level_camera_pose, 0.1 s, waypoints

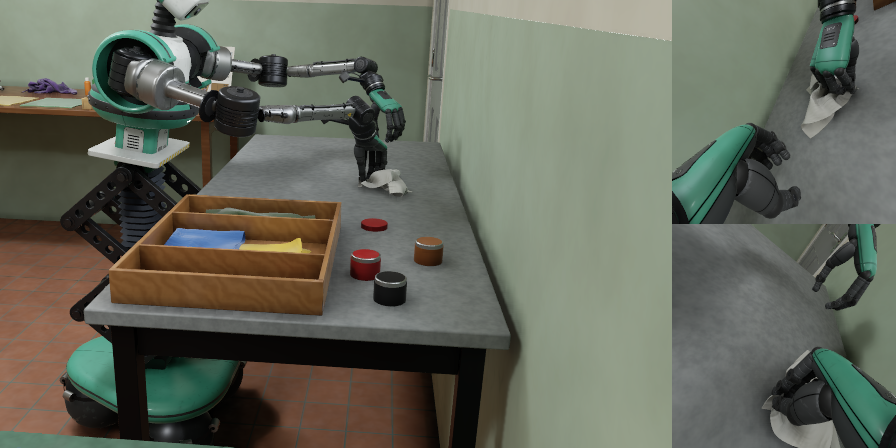R 91 459 1793, 1 100 -1, 34 1 94, 0, tips 16 39 125, 23 51 126, 4 49 125, -13 47 122, -28 49 109. L 151 386 2003, 0 100 -2, -63 2 77, 37, tips 15 -21 124, 21 -73 125, 4 -73 125, -12 -74 122, -28 -75 110. Base. Camera 1325, 1 32 95, 100 -3 0
R523615698501600499534501594000t500500500i500500500m500500500r500500500l500500500 L538596751500600498437502577037t500500500i500500500m500500500r500500500l500500500 B500500500

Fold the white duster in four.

R520605697501600499534501594000t504533483i496480491m501493496r500501499 B500499500
